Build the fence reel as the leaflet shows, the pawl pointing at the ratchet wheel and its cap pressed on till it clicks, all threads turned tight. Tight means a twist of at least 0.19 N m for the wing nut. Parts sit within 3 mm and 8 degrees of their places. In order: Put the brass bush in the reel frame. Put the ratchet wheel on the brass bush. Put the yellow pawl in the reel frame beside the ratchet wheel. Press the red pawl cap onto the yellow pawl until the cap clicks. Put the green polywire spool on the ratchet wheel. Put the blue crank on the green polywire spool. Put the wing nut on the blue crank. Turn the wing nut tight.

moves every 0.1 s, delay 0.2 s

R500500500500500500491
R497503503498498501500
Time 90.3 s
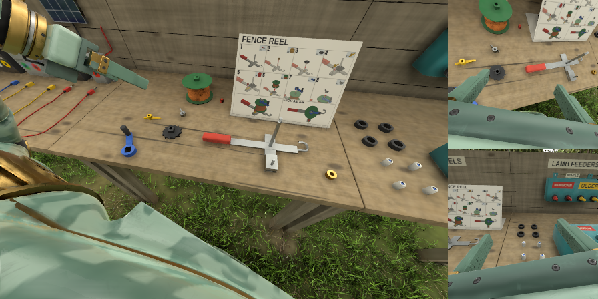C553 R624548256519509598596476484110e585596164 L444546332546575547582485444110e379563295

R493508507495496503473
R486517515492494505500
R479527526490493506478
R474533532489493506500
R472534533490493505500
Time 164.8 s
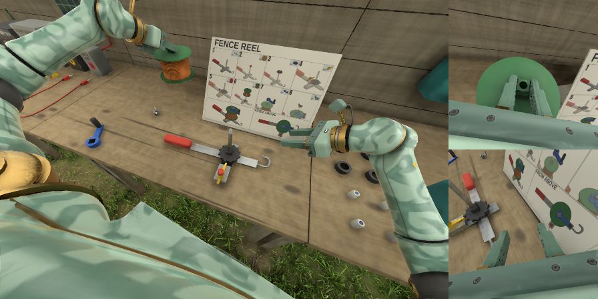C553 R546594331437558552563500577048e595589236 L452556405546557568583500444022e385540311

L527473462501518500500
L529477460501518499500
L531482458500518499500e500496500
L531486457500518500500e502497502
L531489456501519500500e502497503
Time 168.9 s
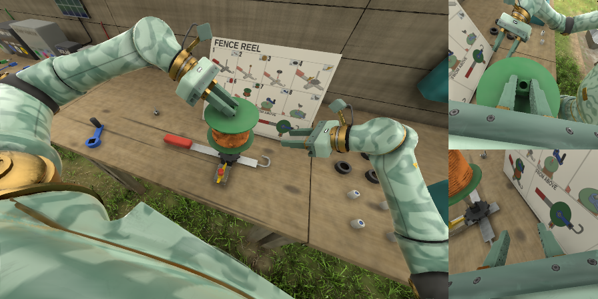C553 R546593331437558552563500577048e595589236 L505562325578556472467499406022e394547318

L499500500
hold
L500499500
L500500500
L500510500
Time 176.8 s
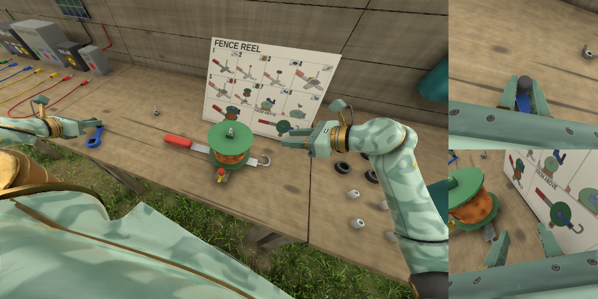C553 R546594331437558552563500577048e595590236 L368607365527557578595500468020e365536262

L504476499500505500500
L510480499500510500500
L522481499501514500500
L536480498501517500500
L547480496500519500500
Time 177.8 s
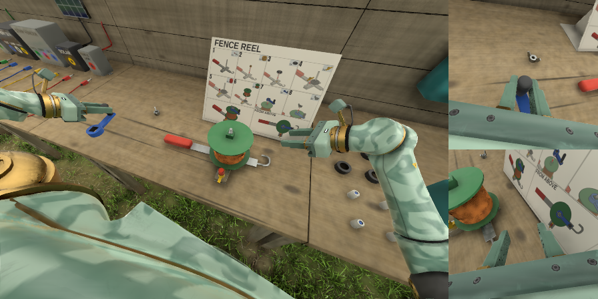C553 R546594331437558552563500577048e595590236 L396589362555558561574500433020e366522264

L555483488500518500500
L553483487501518500500
L553482486500518500500
L553483485500518500500
L553483484500518499500
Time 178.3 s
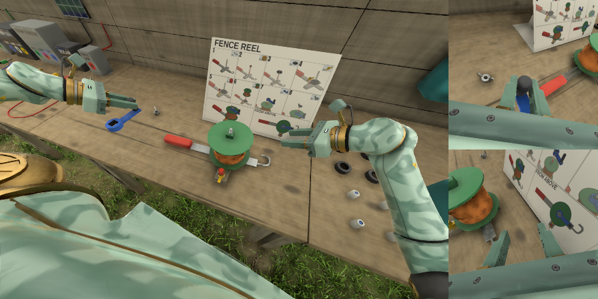C553 R546594331437558552563500577048e595590236 L423581357571558541550500414020e368518270

L552483483500519499500
L551483482500519500500
L551484481500519500500
L551485480500518500500
L551486479500518500500
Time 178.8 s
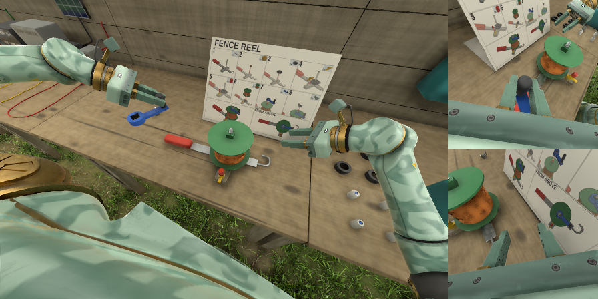C553 R546594331437558552563500577048e595590236 L455571347581558511514500401020e371520282

L550487479500519499500
L550488478500519499500
L549490479501518500500e537549546
L549491479501518500500e544538544
L551494477500518500500e551528542
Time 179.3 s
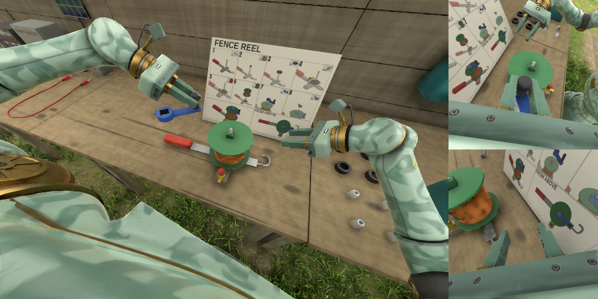C553 R546594331437558552563500577048e595590236 L483564336580557482479499402020e380540304

L551497477500518500500
L549501478500519500500
L546505479500519499500
L539509481500518499500
L530512486501516500500
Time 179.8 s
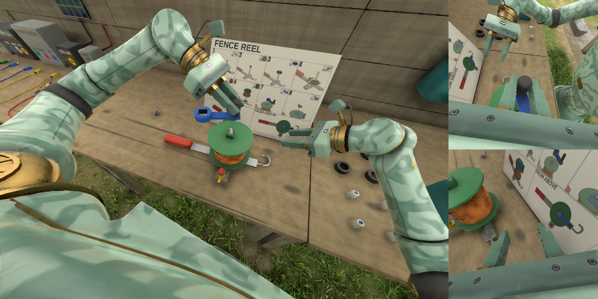C553 R546594331437558552563500577048e595590236 L510562324569558456446499416020e408555326

L517512491501513500500
L507509495500509500500
L501505498500505500500
hold
hold
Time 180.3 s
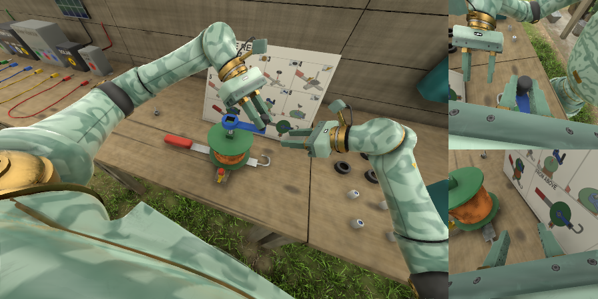C553 R546594331437558552563500577048e595590236 L524568317554557439425500434020e428558332

hold
L500500499
L500503498499500500500
L500505498
L500505498
L500504498499500500500
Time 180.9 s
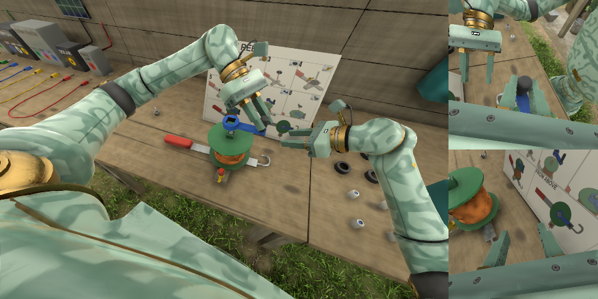C553 R546594331437558552563500577048e595590236 L524569317553557438424500435020e428558332

L500505498
L500505499
L500505499
L500505500
L500505500
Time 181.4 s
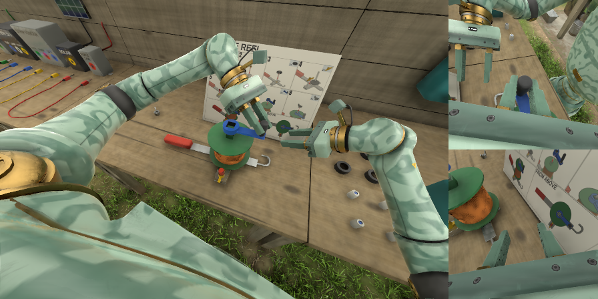C553 R546594331437558552563500577048e595590236 L524572316553556437424499435020e428560331

L500505500
L500505499
L499505499
L499505499
L500505500
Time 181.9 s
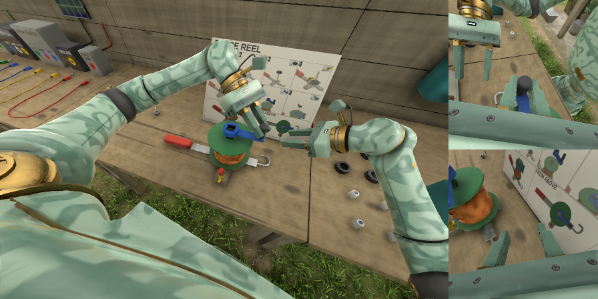C553 R546594331437558552563500577048e595590236 L525575316553556437424499435020e428562331

L500505500
L500505500
L500505500
L500505499
hold
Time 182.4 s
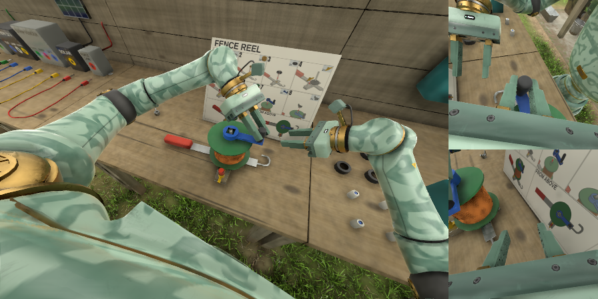C553 R546594331437558552563500577048e595590236 L525578316553556437424499435020e427563330

hold
L499500500500501500519
hold
hold
hold
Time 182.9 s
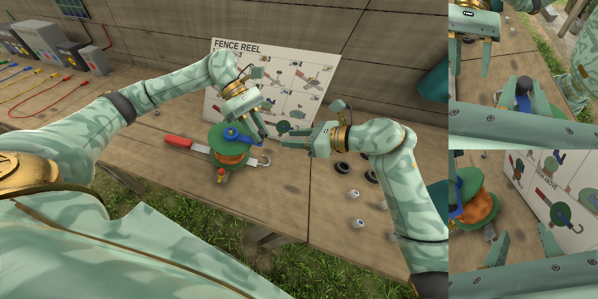C553 R546594331437558552563500577048e595590236 L524580316553556437424499435038e427563330

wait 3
L498490502
L495481505501500500500
L491483507503500502500
L486489508505500504500
L474492515508501506500
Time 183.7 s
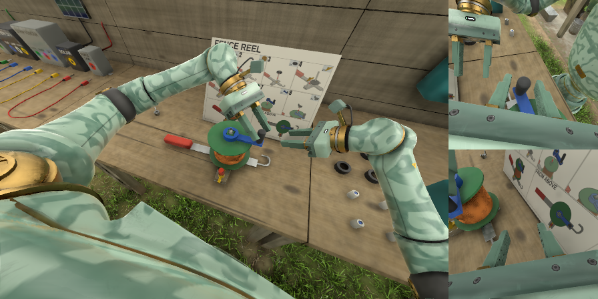C553 R546594331437558552563500577048e595590236 L524577317553556436424499436039e427561331

L461494522509502508505
L455497526509502508500
L454501528509501508505
L454504529509501508500
L454507529509502507500
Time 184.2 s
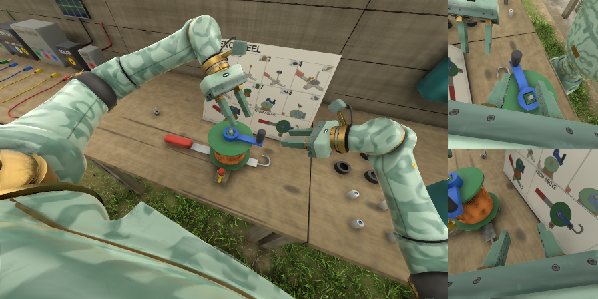C553 R546594331437558552563500577048e595590236 L508572327544571445422499437044e418551331

L454509530509502507500
L454511531510501507500
L455513531510501508500
L455514530509502508500
L455515530509502507500
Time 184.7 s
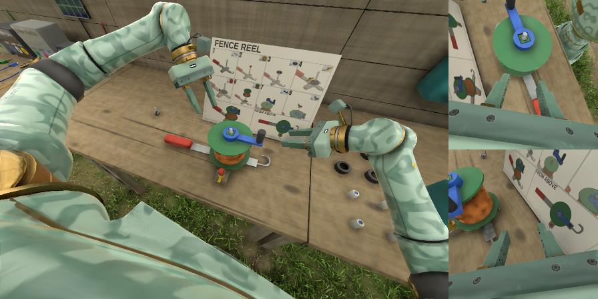C553 R546594331437558552563500577048e595590236 L485575342534583456421500438046e405543326

L456517530509501507500
L456518531510501507500
L457518530510502507500
L457519529509501507500
L456520530509501507500
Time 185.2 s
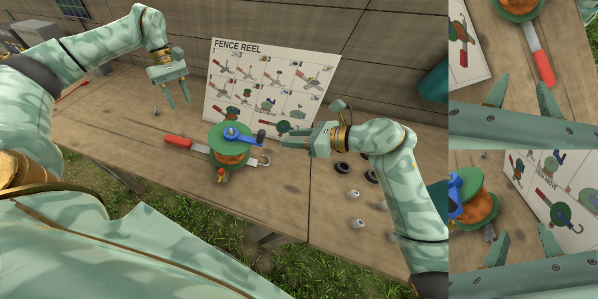C553 R546594331437558552563500577048e595590236 L458584361521594472420500440046e398540322

L456521530509501507500
L457522528509501507500
L460523526510502506500
L462525524510502506500
L473522517509501506500
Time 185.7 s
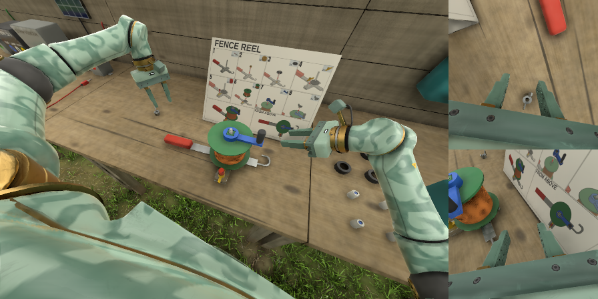C553 R546594331437558552563500577048e595590236 L435595377509599486418500442046e395540320

L485518510507500505500
L494510504505500503500
hold
hold
hold
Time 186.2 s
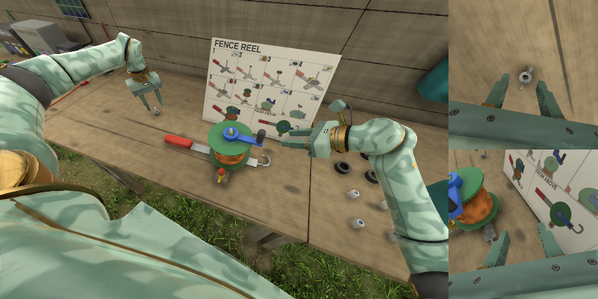C553 R546594331437558552563500577048e595590236 L423606385500600500417500444046e393543318

L498507500
L496514500500501500500
L497516500
L498515500
L499512499
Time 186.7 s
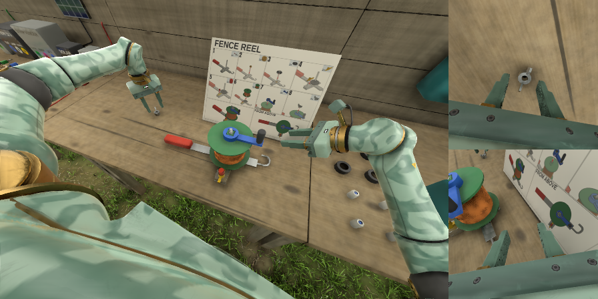C553 R546594331437558552563500577048e595590236 L422609385500600500417500444046e393544318

L500510499
L500505500
hold
hold
L500500500500500500460
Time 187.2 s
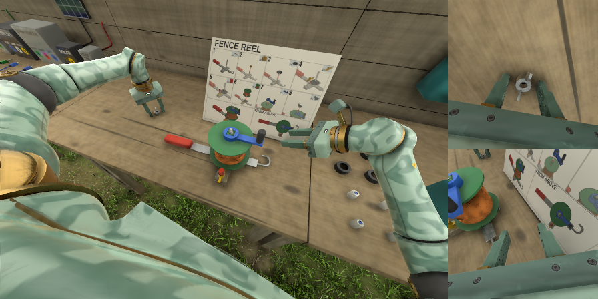C553 R546594331437558552563500577048e595590236 L421615385500600500417500445046e394546318

L500500500500500500460
L500500500500500500460
L500500499500500500490
L500500499500500500490
L500500500500500500490
hold
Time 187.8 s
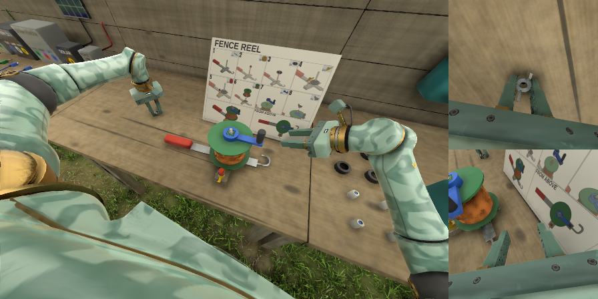C553 R546594331437558552563500577048e595590236 L421615385500600500417500445022e394546318

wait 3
L500486499
L501471498500498500500
L510462491500493500500
L521459483500488500500
L530463477500487499500
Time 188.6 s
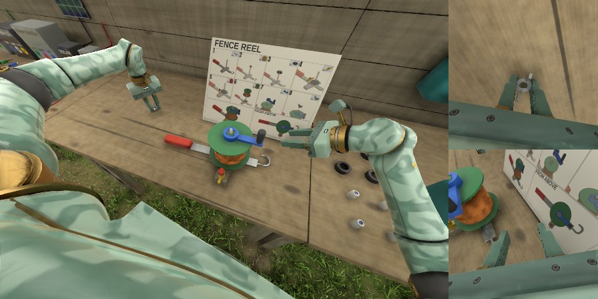C553 R546594331437558552563500577048e595590236 L422607384500600500418500442022e393544318

L536469473499488499500
L540474470499488500500
L542477469499489500500
L543480468499490499500
L543481468499490499500
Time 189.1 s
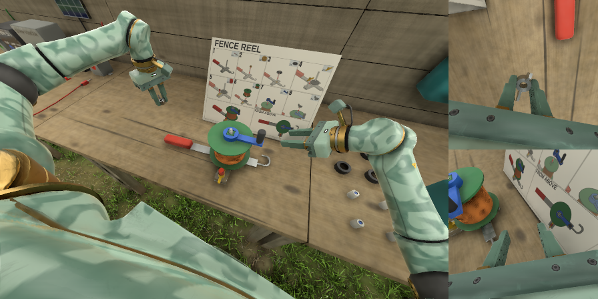C553 R546594331437558552563500577048e595590236 L440589371500600501434501425022e391539316

L543482468499490500500
L543484468499490500500
L544485468499491499500
L545485467500491499500
L544486467500490500500
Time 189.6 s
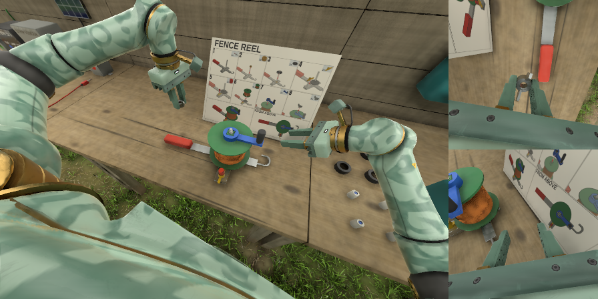C553 R546594331437558552563500577048e595590236 L461581355500600501448501415022e397538321

L544487467499490500500
L544489468499489500500
L545491468500489499500
L544496469500488499500
L540501471499487499500
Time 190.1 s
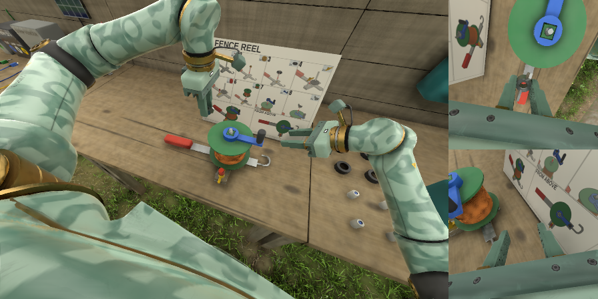C553 R546594331437558552563500577048e595590236 L488573336500600501467501406022e415537331

L527508479499488500500
L514512489500491500500
L505509496500495499500
L501503499
hold
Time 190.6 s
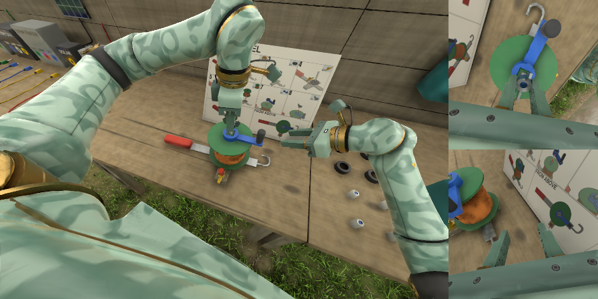C553 R546594331437558552563500577048e595590236 L503576325500600501487501401022e434541335

hold
L499500500
L498502500
L498504500
L499505500
L500505500
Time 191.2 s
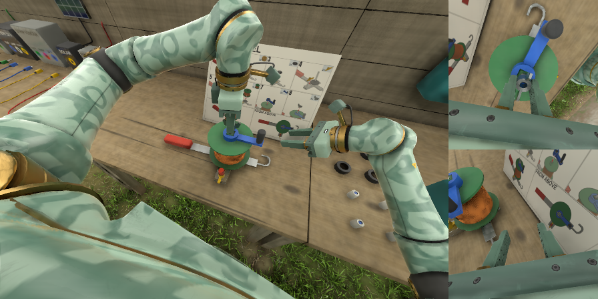C553 R546594331437558552563500577048e595590236 L503577325501600501487501401022e433542335

L500505500
L499505500
L499504500
hold
hold
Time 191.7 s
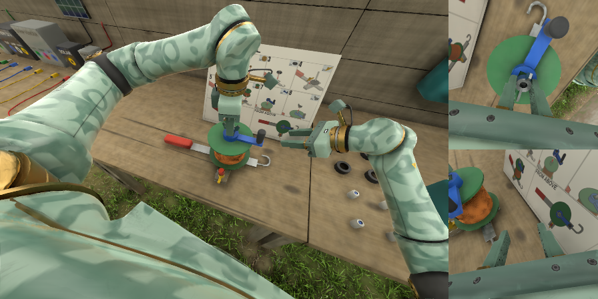C553 R546594331437558552563500577048e595590236 L502580325501600500487500401022e433544335

L500501500500523500500
L500501500501546500500
L500501499501553500500e497490500
L500501499501553501500
L500501499501554501500
L499501498501555500500
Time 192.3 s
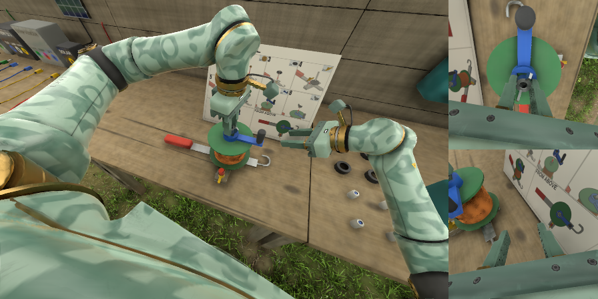C553 R546594331437558552563500577048e595590236 L503580325501600500439501421022e431540335

L499501498501555500500
L499501498501555501500e498492500
L499502498501554501500
L498502498500554501500
L498502498500554501500
